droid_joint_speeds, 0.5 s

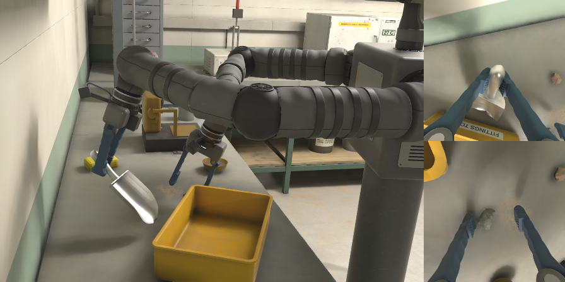R joints 89 24 -103 107 -146 98 -16, 537 -71 32, 34 -10 -94, 90 -26 35, 72. L joints 89 16 -83 63 -143 103 6, 732 108 151, 33 7 -94, -13 -98 -12, 10. Camera 494 1093 557, -2 -95 -32, -100 0 4

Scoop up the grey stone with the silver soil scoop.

[0.01, 0.17, -0.04, 0.13, 0.07, -0.37, -0.52, 0.42, 0.08, -0.14, -0.18, -0.18, 0.03, 0.18, 0.56, 0.95]
